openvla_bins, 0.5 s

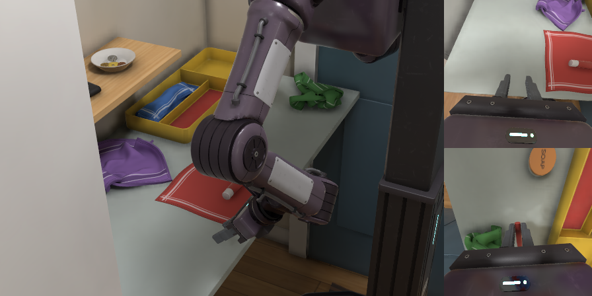R 131 -185 1901, 3 83 56, -94 -16 29, 13. L 5 176 1407, -59 42 69, 48 -50 72, 33. Base. Camera 995, -3 -83 -55

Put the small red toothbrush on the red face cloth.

108 174 63 128 134 133 22 128 128 128 128 128 128 76 128 128 128
